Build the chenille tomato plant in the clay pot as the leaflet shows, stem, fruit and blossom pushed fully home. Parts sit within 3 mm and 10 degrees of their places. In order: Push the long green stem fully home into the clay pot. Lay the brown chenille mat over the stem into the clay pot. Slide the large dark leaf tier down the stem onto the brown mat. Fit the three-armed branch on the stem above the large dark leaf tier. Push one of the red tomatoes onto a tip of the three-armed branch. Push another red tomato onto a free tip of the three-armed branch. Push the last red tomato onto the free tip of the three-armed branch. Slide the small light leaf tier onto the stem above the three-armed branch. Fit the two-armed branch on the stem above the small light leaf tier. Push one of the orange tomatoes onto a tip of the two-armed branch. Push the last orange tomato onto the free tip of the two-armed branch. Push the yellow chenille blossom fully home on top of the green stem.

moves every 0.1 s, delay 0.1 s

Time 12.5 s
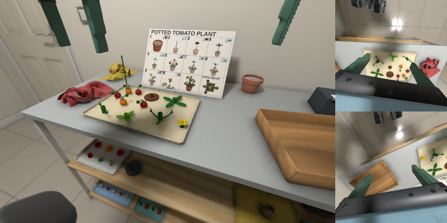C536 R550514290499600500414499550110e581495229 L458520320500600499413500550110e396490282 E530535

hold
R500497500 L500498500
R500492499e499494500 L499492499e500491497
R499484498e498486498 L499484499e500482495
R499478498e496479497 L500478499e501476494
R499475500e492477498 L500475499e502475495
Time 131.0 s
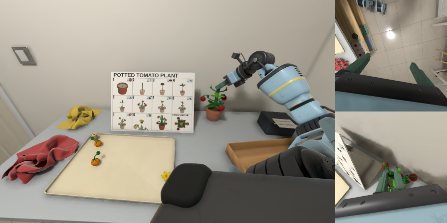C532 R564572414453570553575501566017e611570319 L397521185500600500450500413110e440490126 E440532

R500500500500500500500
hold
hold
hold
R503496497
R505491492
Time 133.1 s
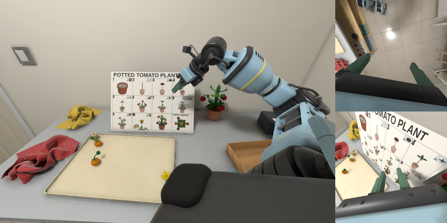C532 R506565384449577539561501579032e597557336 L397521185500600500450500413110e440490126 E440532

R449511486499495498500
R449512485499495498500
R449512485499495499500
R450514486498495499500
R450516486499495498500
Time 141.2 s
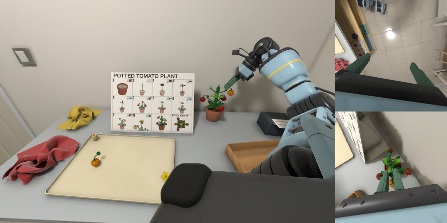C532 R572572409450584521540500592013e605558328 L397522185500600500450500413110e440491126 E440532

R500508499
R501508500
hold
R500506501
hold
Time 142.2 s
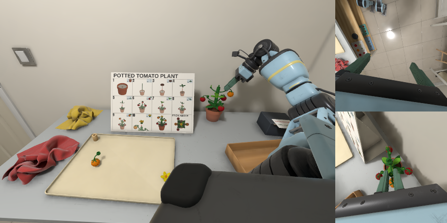C532 R572573409450584521540500592013e606559327 L397522185500600500450500413110e440491126 E440532

hold
hold
R500501500
R500502500
R500502500
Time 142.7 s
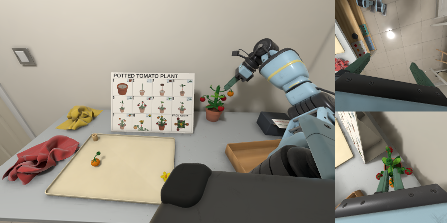C532 R572572409450584521540500592013e606558328 L397522185500600500450500413110e440491126 E440532

R500501500500500500511
hold
hold
hold
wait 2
R503495499
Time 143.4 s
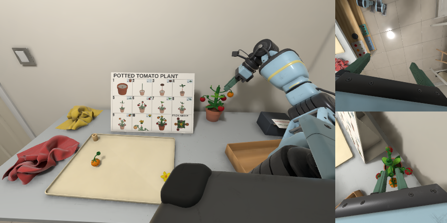C532 R572573409450584521540500592024e606558327 L397522185500600500450500413110e440491126 E440532

R505489497
R505479491
R500473486500498500500
R481482481500492499500e502492499
R461495479499486498500e502493497
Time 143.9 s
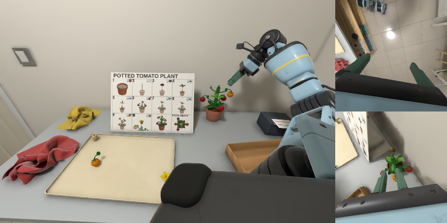C532 R573563405450584520537500593024e606557327 L397522185500600500450500413110e440491126 E440532

R452503477499484497500
R450505477499483498503
R451506477499483498500
R450508477500483498500
R450509477500483498500e490501510
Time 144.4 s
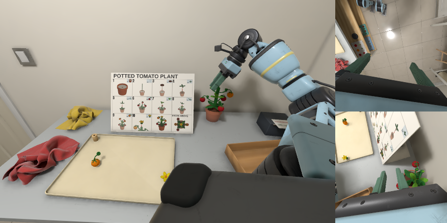C532 R547566392451587504508500600027e605554328 L397522185500600500450500413110e440491126 E440532

R452510477500484498500e487501513
R452510477500484498500e485499514
R452511477500483498500e482497516
R452512477500483498500
R452512478500484498503
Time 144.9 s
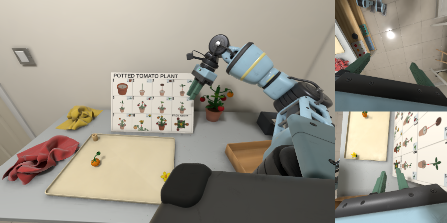C532 R521571379456589489477500597027e598553335 L397522185500600500450500413110e440491126 E440532

R453513478500484498500
R453514477501483498500
R453514478501483498500
R452514478501484498500
R453515478501484499500
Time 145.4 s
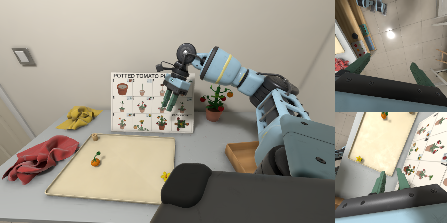C532 R495579367465591478448501585030e583551345 L397522185500600500450500413110e440491126 E440532

R454515478501484499500
R453516478502484499500e457498515
R453516478502484499503
R453514479502483499500
R453515478502483498500
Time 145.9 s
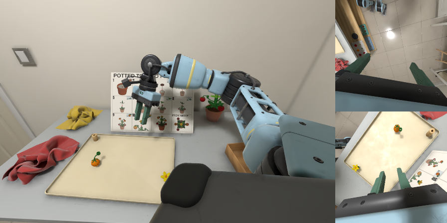C532 R470587354475593471424500566033e560551353 L397522185500600500450500413110e440491126 E440532

R454516478502484499500
R454516479502484499500
R453516479502484499500e445501495
R454516478503484500500
R459516481502488500500
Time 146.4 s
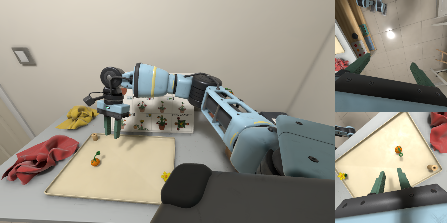C532 R447595343486594469409501542033e531552353 L397521185500600500450500413110e440491126 E440532

R466517485501492500500
R479517491
R491514496
R499507499
hold
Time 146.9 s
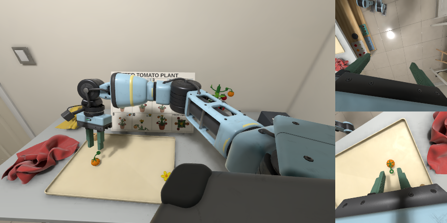C532 R432603336491595469404500529033e514554349 L397521185500600500450500413110e440490126 E440532

R500500500
hold
R500501500
R500503500
R500507500500500500496
R500513500
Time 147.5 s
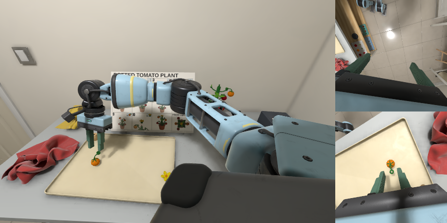C532 R432604336490595469404500530033e515555349 L397521185500600500450500413110e440490126 E440532

R500516500501500500495
R500514500
R500509500
R500505500
hold
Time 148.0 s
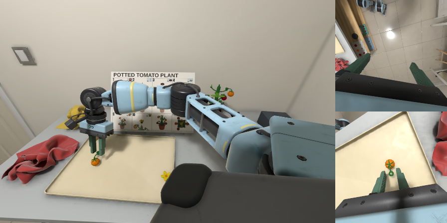C532 R432611336490595470404500530028e515558349 L397521185500600500450500413110e440490126 E440532

hold
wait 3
R500500501500500500472
hold
R500500500
hold
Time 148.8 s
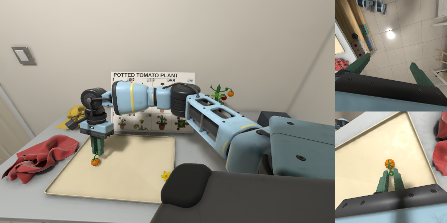C532 R432611336490595470404500530015e515558349 L397521185500600500450500413110e440490126 E440532

hold
hold
R500494500
R502488501
R510479505500502500500
R520474510500505500500
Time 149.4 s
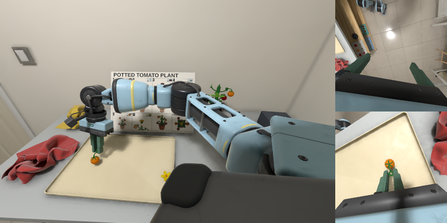C532 R433607337490595470405500530013e515557349 L397521185500600500450500413110e440490126 E440532

R530472515500510500500
R538473518499514500500
R541474519499516500500
R542474520500517499500
R542474520500517499500
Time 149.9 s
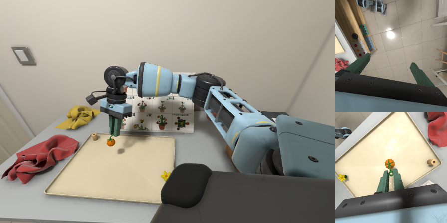C532 R451593346483595473414499551013e534552354 L397521185500600500450500413110e440490126 E440532

R541473520500516500500
R541474520499516500500
R541474520499516499500
R542474520500516499500
R541474520500516500500
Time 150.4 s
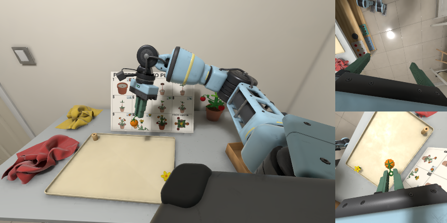C532 R474578357476595479434500575013e557549353 L397521185500600500450500413110e440490126 E440532

R542475520500516500500
R542476521500516499500
R543477521500517499500
R543478521500517500500
R544479522500516500500
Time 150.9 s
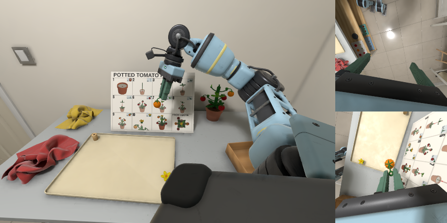C532 R497565368471595487460500592013e574549349 L397521185500600500450500413110e440490126 E440532

R544481522500516499500
R545484522500517499500
R544486521500516500500
R540490519500514500500
R535494517500512500500e510505496
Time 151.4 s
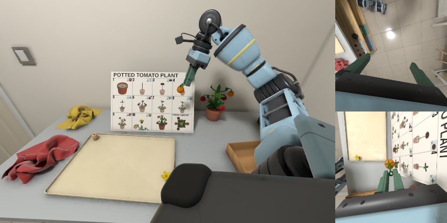C532 R518556379468595495487501599013e585550344 L397521185500600500450500413110e440490126 E440532

R532496516500511499500e509504495
R537498518500513499500e512501491
R543502522500515500500e517499487
R544508526501516500500e516499489
R540512531501517500500e513495490
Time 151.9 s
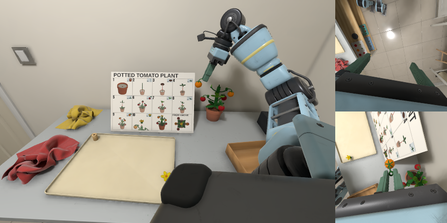C532 R541555391468595504515501599013e592551340 L397521185500600500450500413110e440490126 E440532

R532513538500517500500e503493497
R523512544500516499500
R514513543501513499500
R508515538501510499500
R505514523501506500500
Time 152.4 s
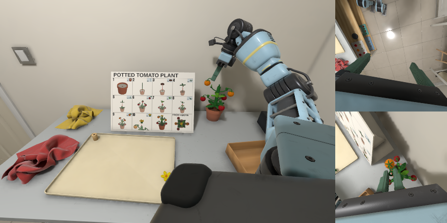C532 R555562412471595512541501591013e591549340 L397521185500600500450500413110e440490126 E440532

R501512510
R500507503
hold
hold
R500500500
R500501500
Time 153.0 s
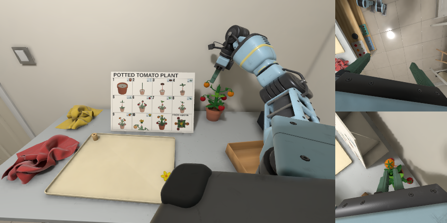C532 R556566417471595514545501590013e589549342 L397521185500600500450500413110e440490126 E440532

R500505500
R499509500
R500511500
R500512500
R500511499
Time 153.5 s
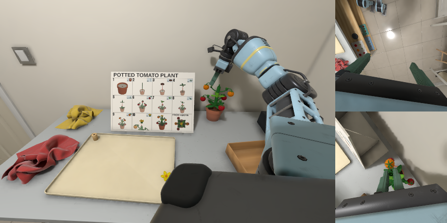C532 R556570417471595514544501590013e590549341 L397521185500600500450500413110e440490126 E440532

R500509499
R500507500
R501507500
R501507500
hold
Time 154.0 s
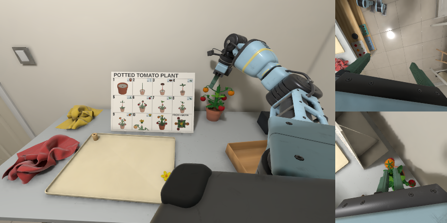C532 R556573417470594514544500590013e593549340 L397521185500600500450500413110e440490126 E440532

hold
R501499501
R501494501499500499500
R501494500
hold
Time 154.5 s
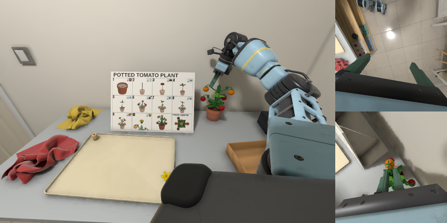C532 R556572416471595513544501590013e592549340 L397521185500600500450500413110e440490126 E440532

R500499500
hold
hold
R500501500
R500502500
R500502500
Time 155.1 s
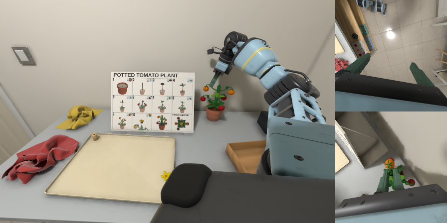C532 R556572416471595514544501590013e591549340 L397521185500600500450500413110e440490126 E440532

R500501500500500500511
hold
hold
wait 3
R502494499
R503489496500499500500
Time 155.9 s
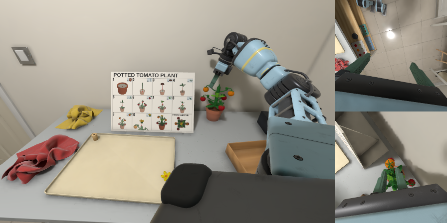C532 R556572416471595514544501590024e592549340 L397521185500600500450500413110e440490126 E440532

R502487486501493501500
R499488476501485502503
R496494468501477503500e517505487
R492500464501471504500
R489504462500468504500
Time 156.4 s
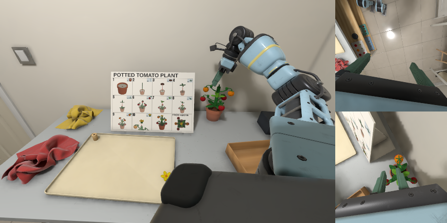C532 R556567407467594509525500597027e596549336 L397521185500600500450500413110e440490126 E440532

R487506462499468504504
R486507463499468505500e510498491
R485508464498468505500e508492492
R484508464497468504500e505489494
R482509465497467504505
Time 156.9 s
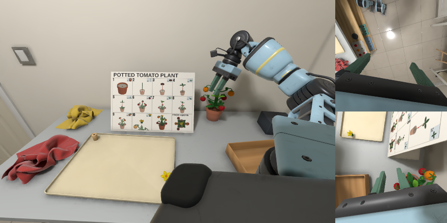C532 R549570387460591487467499594031e603549330 L397521185500600500450500413110e440490126 E440532

R482510466497467504500e499496500
R481511467497468504500e495495505
R481512468496469503500
R481512469495469503504
R480513469495468502500
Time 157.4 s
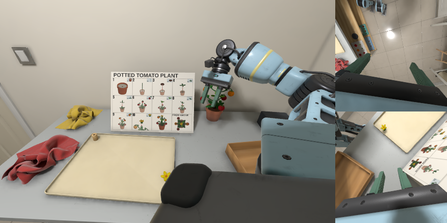C532 R539576369471587461419500559036e602546331 L397521185500600500450500413110e440490126 E440532

R480513470496468502500
R479513470496468501500
R479513471495469500504
R478514472495469500500
R480514475495471500500
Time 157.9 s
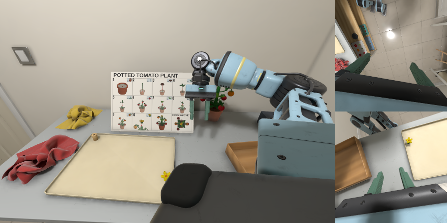C532 R528583352498583444400500503044e592549339 L397521185500600500450500413110e440490126 E440532

R488509484497481500500
hold
hold
Re500495500 Le500501500
hold
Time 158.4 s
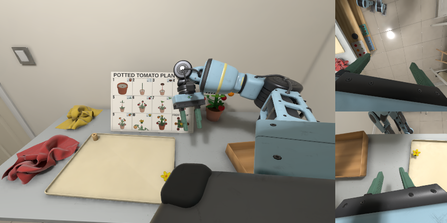C532 R523587345514580442403499475044e585551344 L397521185500600500450500413110e440490126 E440532

hold
R499499500e499495499
Re499493499
hold
Re499493499
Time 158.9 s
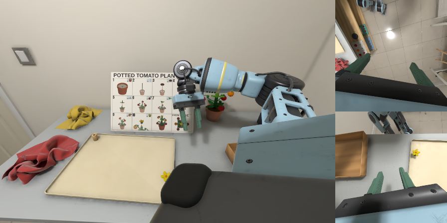C532 R523587345514580442403499475044e585548344 L397521185500600500450500413110e440490126 E440532

R500499500
Re500492499
Re499489499
R500500500e498486499
Re498487499
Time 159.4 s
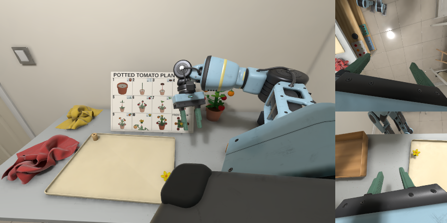C532 R523586345514580442403499475044e585544343 L397521185500600500450500413110e440490126 E440532

Re499485498
Re497482498
Re497480497
Re495476496
R500499500500499500500e493475496
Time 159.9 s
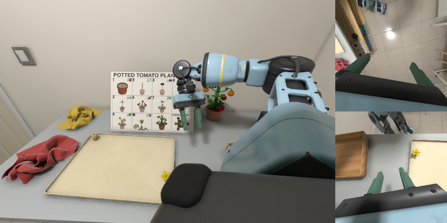C532 R523587345514580442403499475044e584535342 L397521185500600500450500413110e440490126 E440532

Re492473495
Re490473495
R499501498500499500503e487473495
R492505490499490499500e479483502
R484510481497478499500e471496511
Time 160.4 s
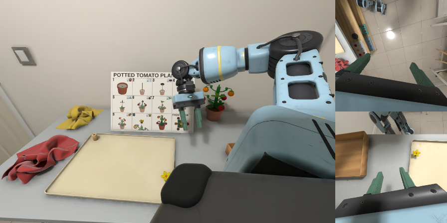C532 R523587345515580442403499474046e579521340 L397521185500600500450500413110e440490126 E440532

R480513476496472498500e463502515
R480513476496471498500e456496512
R480513475497471498504
R479514473497470497500
R479515473497468497500
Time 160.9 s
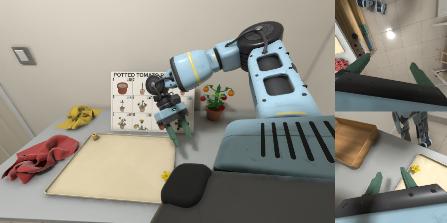C532 R513593332544576452427500432051e557517345 L397521185500600500450500413110e440490126 E440532

R478515474497468497500e439497497
R479516475498473497503e447509499
R481519476499480497500e457519502
R485519482500488499500e471523504
R492516491e488522506
